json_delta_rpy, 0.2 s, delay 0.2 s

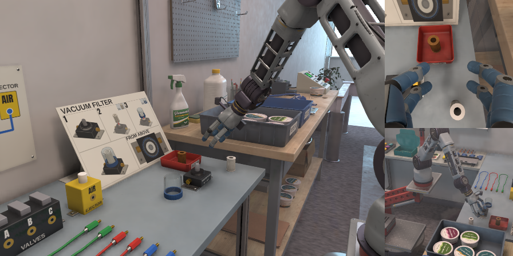R 843 -350 119, 61 -2 -79, -4 -100 0, 60, tips 18 -38 147, 18 38 146, -18 38 147, -18 -38 146. Camera 387 584 451, 49 -83 -27, -86 -50 -1

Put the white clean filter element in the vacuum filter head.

{"arm": {"position": {"x": -11.7, "y": -4.0, "z": -18.8}, "rotation": {"roll": 0.1, "pitch": 0.2, "yaw": -1.2}}}
